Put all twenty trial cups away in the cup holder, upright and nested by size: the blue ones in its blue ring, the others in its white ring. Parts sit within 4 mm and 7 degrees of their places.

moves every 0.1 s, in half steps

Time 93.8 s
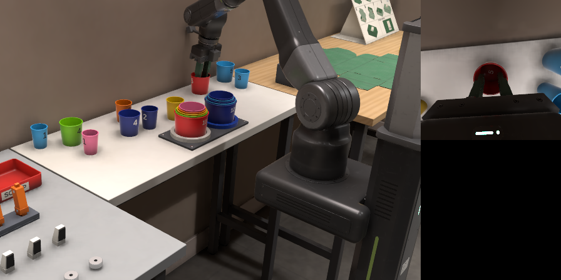C525 R501656710488599509562500579037e536543635

hold
hold
R500494497
R498474493
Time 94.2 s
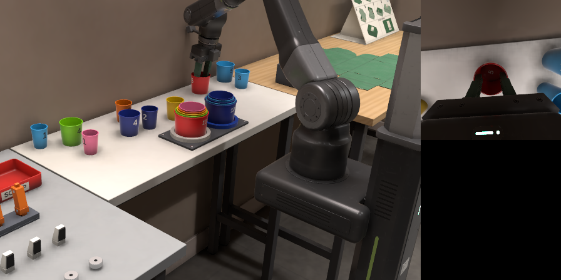C525 R501655710488599509562500579038e536542635

R501450484
R500434462
R499428439
R497434418
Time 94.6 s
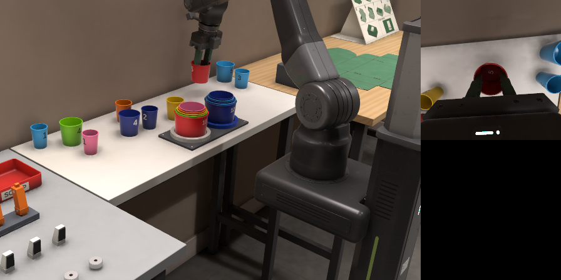C525 R500641701488599510562500579038e540534626

R496446404
R496460395
R497468391
R497474391
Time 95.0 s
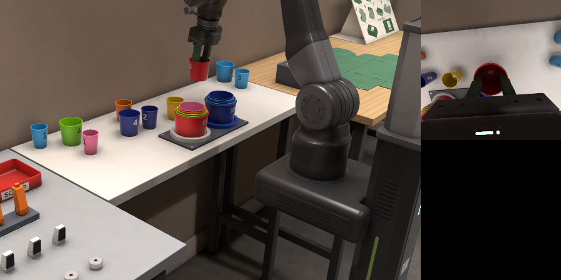C525 R499633678488599510562500579037e545523609

R497478388
R497484388
R497488388
R497490388
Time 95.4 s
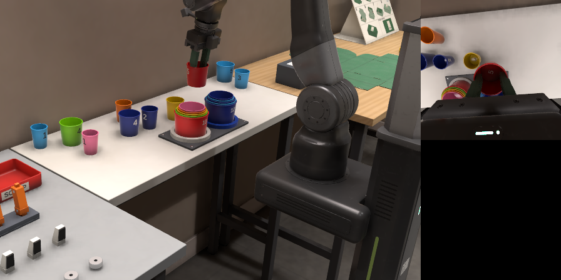C525 R498630654488599510562500579037e552516594

R497490388
R497494388
R495496390
R497498397
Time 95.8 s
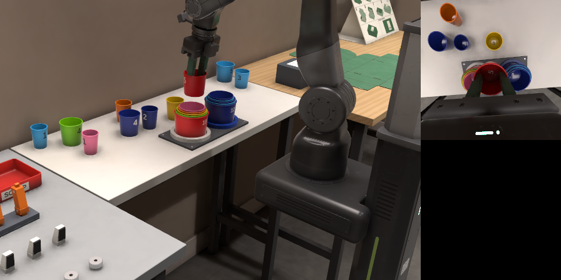C525 R497629630488599510562499579037e560512581

R497498408
R497498429
R496500451
R499500475
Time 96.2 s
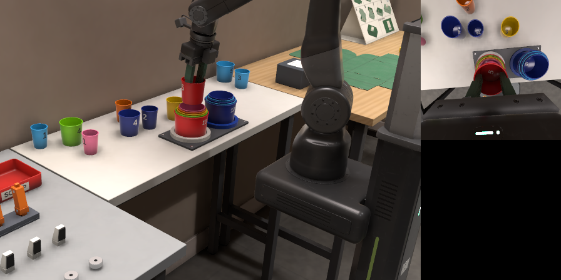C525 R496629616488599510562499579037e565511576

hold
hold
hold
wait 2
R500500503
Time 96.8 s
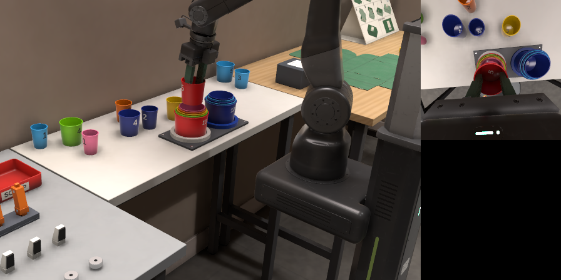C525 R496629616488599510562500579037e565511576

hold
hold
hold
R501514499
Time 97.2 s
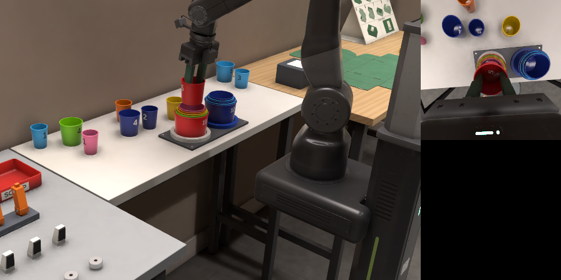C525 R496629616488599510562500579037e565511576

R501530499
R500540500
R500544500
R503550500
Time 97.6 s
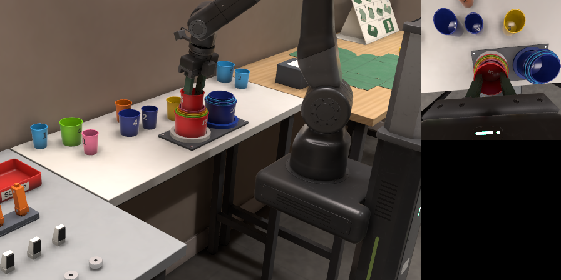C525 R496638616488599510562500579037e558512578

R503552500
R501544499
R500532500
R503516500
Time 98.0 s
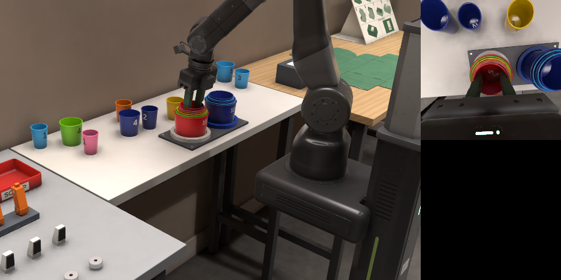C525 R496647616488599510562500579037e550515580

hold
hold
R500500500
R500500500500500500497
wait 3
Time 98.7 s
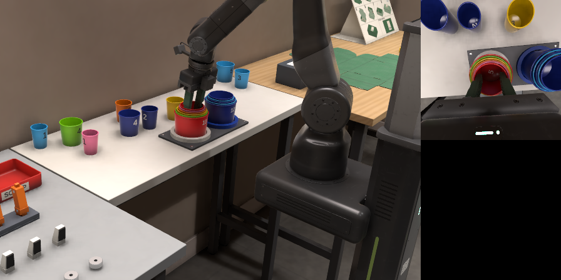C525 R496647616488599510562500579037e549515580

hold
R500500500500500500497
hold
hold
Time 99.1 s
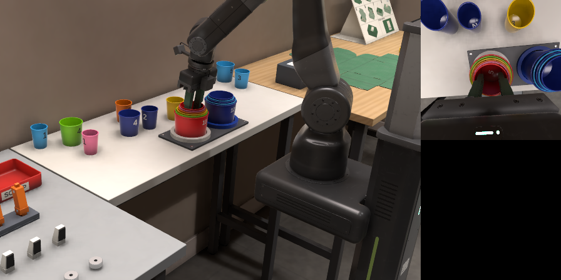C525 R496647616488599510562500579031e549515580

R503496500
R503476500
R501454501
R503444514501500501497
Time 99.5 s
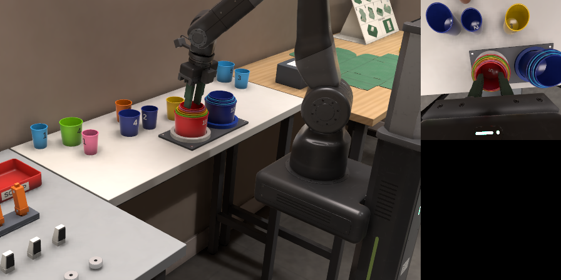C525 R496641616488599510562500579031e554513579

R507450531
R512470558
R516490583
R520500600
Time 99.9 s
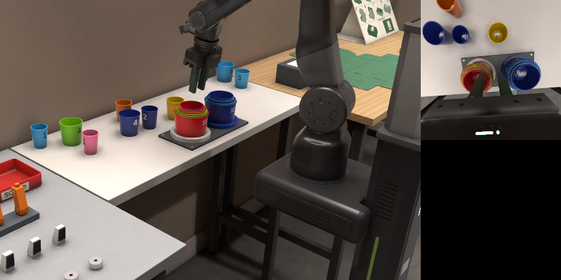C525 R499635630487599510562500579028e558513581

R521500604
R522500607
R522500607
R523502608
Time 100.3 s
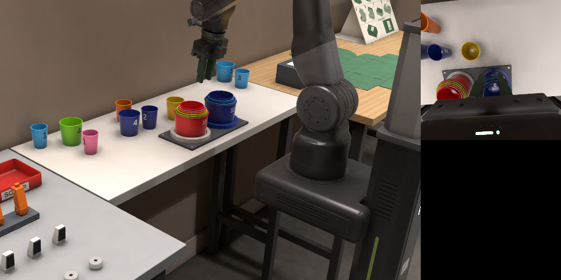C525 R504635654487599509562500579028e554515592

R522502607
R522502607
R522502607
R523502605
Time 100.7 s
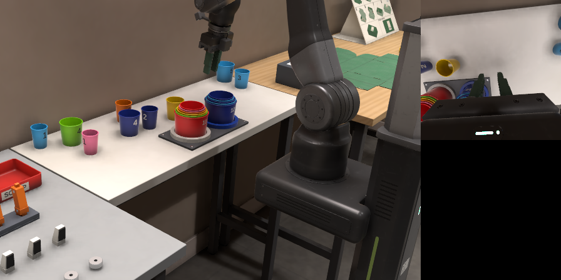C525 R509636677487599510562500579028e550520605

R521502604
R521502604
R521504604
R523506605
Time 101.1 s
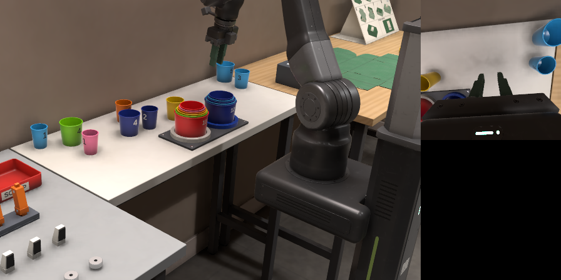C525 R513637701488599510562500579028e548527620

R521506604
R521506604
R521508604
R523512602
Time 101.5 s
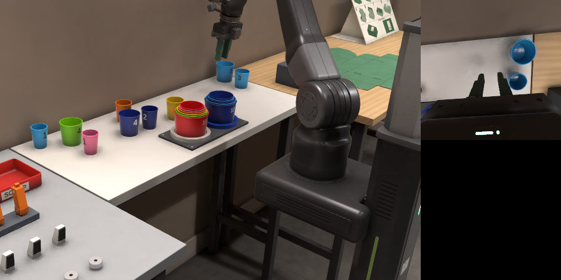C525 R518639724488599509562500579028e547538636

R521516601
R518520593
R516524580
R512526555
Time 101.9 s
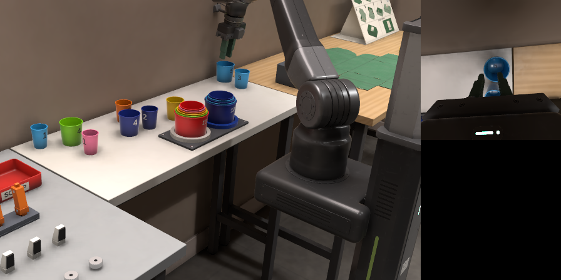C525 R522644743488599509562500579028e547552651

R507526531
R503514511
R501504501
R500498497
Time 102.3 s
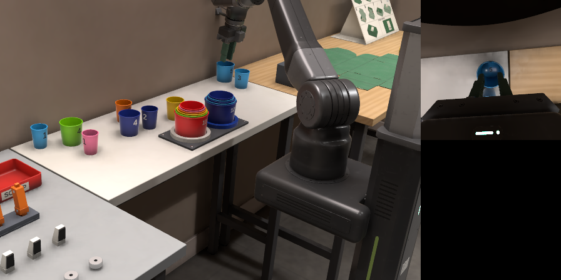C525 R523648746488599510562500579028e547557654

hold
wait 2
R501496496
R500496494
hold
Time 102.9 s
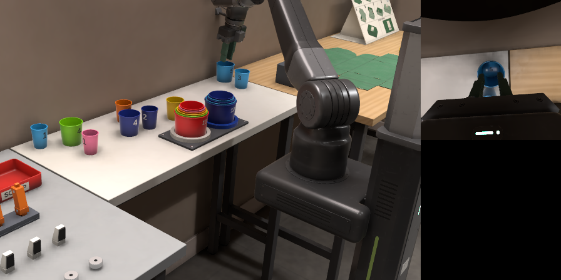C525 R523647746488599510562500579028e547557654

hold
hold
R501516499
R501534499
R501538499
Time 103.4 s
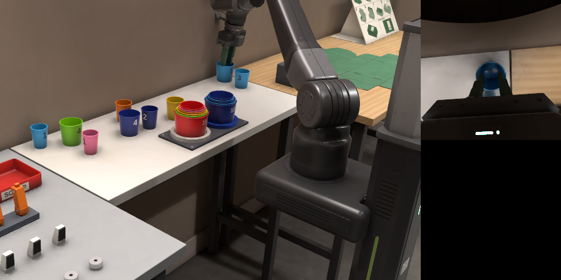C525 R523652746488599510562500579028e547558655

R500528497
R501516496
hold
hold
hold
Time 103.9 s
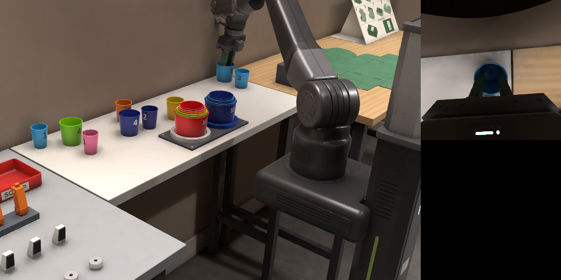C525 R523656746488599510562500579028e546560656

R500498497500500500512
hold
hold
hold
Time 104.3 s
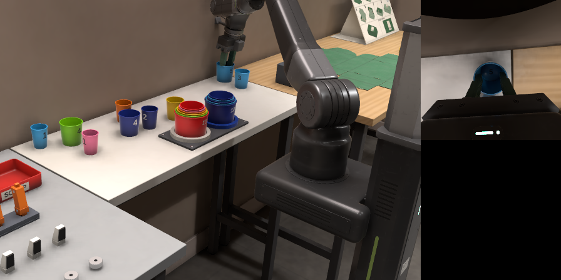C525 R523656746488599510562500579038e546560656

R500484497
R500462494
R501438482
R500420462
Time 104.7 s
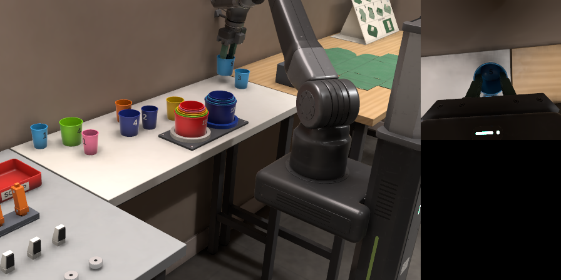C525 R523647743488599510562500579037e547556653

R497416441
R497426421
R495442405
R494454397
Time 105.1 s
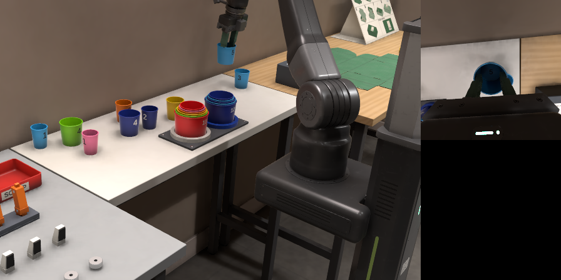C525 R522632726487599510562500579037e549539639

R495466393
R495474390
R495480387
R495486387
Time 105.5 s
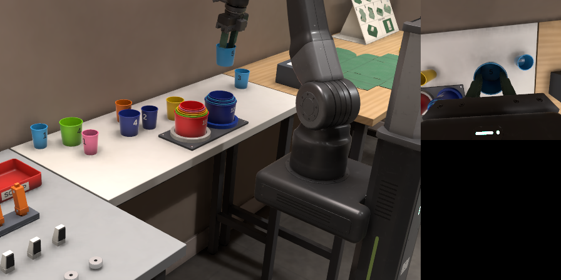C525 R521627702488599511562499579037e553526620

R495492387
R495496387
R495498387
R495498387
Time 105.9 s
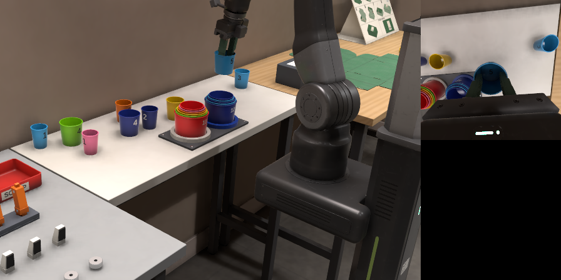C525 R519627677488599510562499579037e557517603

R495498387
R495500387
R495502393
R496504401
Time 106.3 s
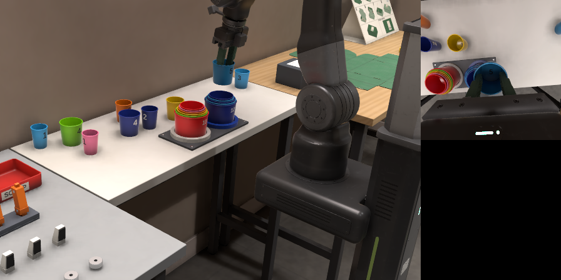C525 R518627654488599511562499579037e564512588

R497504418
R499506439
R498506463
R499504486
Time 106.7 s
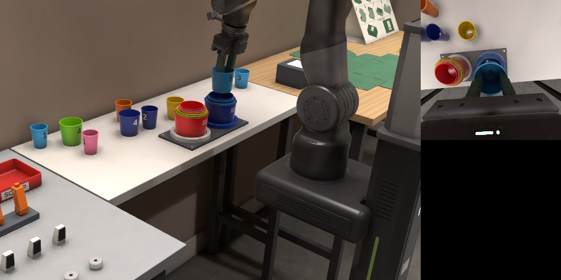C525 R517628642488599510562499579037e568511581

hold
R500500500
hold
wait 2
R499500501
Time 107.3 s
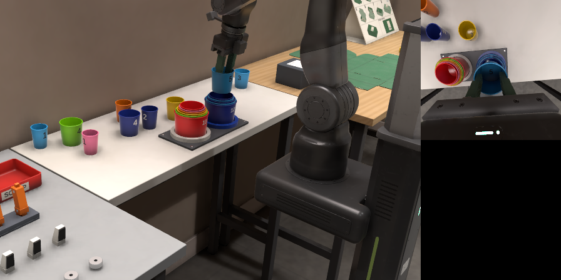C525 R517628642488599510562500579037e568511581

hold
hold
hold
R503514500
R503530500
